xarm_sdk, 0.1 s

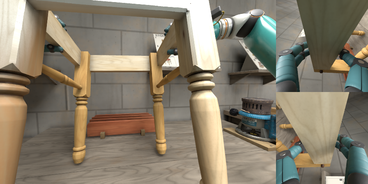R 551 -189 1158, 37 92 -11, 26 2 97, 63, tips 0 -46 145, 12 33 146, -12 35 146. L 564 182 1153, 35 -93 -9, -27 0 -96, 64, tips 0 46 145, 12 -34 146, -12 -34 146. Base. Head -9 4. Camera 191 -14 999, 98 -16 -8, -16 -99 0
right.set_servo_cartesian([551.0, -189.3, 1158.0, 96.7, -13.4, 156.7])
right.set_gripper_position(423)
right.move_thumb(0.0, -45.8, 144.8)
right.move_index(11.5, 33.2, 146.4)
right.move_middle(-11.5, 34.8, 146.1)
left.set_servo_cartesian([564.3, 181.7, 1152.8, -95.6, -14.7, -158.2])
left.set_gripper_position(428)
left.move_thumb(0.0, 46.3, 145.0)
left.move_index(11.5, -34.2, 146.3)
left.move_middle(-11.5, -34.5, 146.2)
base.move(0.0, 0.0, 0.0)
head.move(-9.1, 4.3)

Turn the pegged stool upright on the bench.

right.set_servo_cartesian([546.2, -189.5, 1162.5, 93.2, -5.8, 157.8])
right.set_gripper_position(321)
right.move_thumb(0.0, -9.0, 136.4)
right.move_index(11.5, 13.4, 141.4)
right.move_middle(-11.5, 13.1, 142.0)
left.set_servo_cartesian([560.8, 182.8, 1158.4, -91.9, -6.6, -158.9])
left.set_gripper_position(327)
left.move_thumb(0.0, 9.1, 136.4)
left.move_index(11.5, -12.3, 140.7)
left.move_middle(-11.5, -12.6, 140.7)
base.move(-0.1, 0.0, 0.0)
